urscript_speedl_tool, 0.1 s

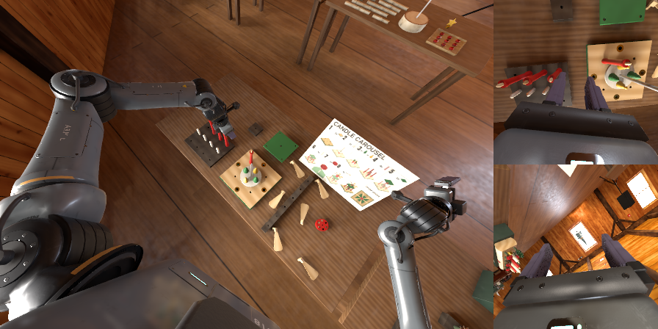R 651 522 98, 89 31 32, -15 -48 87, 94. L -78 697 438, 23 97 12, 49 0 -87, 38. Base. Head 30 69. Camera 919, 0 93 36, 100 0 0

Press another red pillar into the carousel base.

speedl(in_tool([0.000, 0.000, 0.000, 0.00, 0.00, 0.00]), a=5) # right
rq_move(0) # right
speedl(in_tool([-0.063, -0.221, -0.021, 0.00, 0.00, 0.00]), a=5) # left
rq_move(153) # left
set_base([0.000, 0.000, 0.00])
set_head([0.00, 0.00])
